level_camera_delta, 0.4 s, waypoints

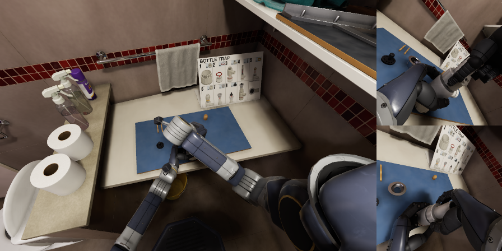R 19 566 357, 3 100 -4, 50 2 87, 49, tips 15 14 125, 25 79 126, 6 78 125, -10 43 56, -22 42 51. L 19 624 361, 87 14 47, 48 0 -88, 51, tips 16 -10 124, 25 -75 125, 5 -76 124, -10 -43 56, -22 -42 51. Base. Head -14 52. Camera 1520, 0 79 61, 100 0 0

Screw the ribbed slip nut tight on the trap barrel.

R500501499499419501512t500493500i499505500m500506500r500498506l501498505 L500500500500500500485t502462491i499517496m500519493r500500500l500500500 B500500500 E501500
